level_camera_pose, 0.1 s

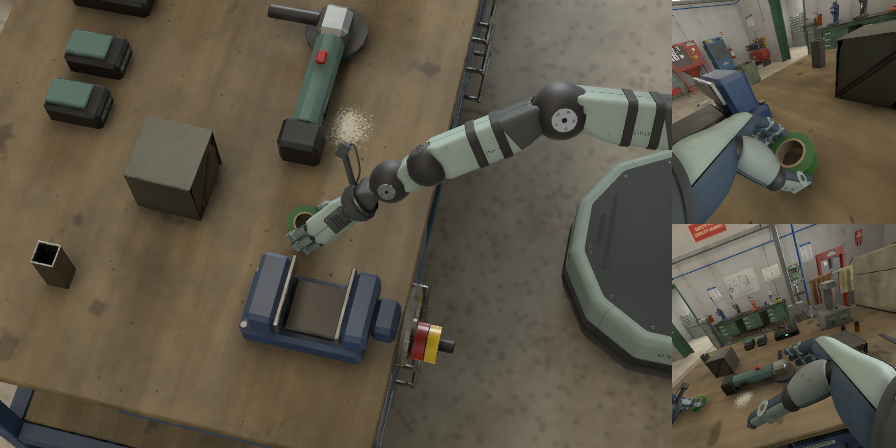R 223 1518 1220, -62 38 -69, -75 -1 66, 81, tips 13 -10 103, 18 89 104, 3 90 105, -11 90 102. L -143 1759 832, -45 83 34, 64 4 77, 55, tips 13 -5 105, 17 -72 105, 3 -73 105, -10 -68 102. Camera 1791, -5 90 43, 100 5 0
R556880555438538431425499566081t500500500i500500500m500500500r500500500 L464940458455583534564504577055t500500500i500500500m500500500r500500500

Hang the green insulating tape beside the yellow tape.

R556880555438538431425498566081 L470935456446573542560498580041t501483499i499511499m500507499
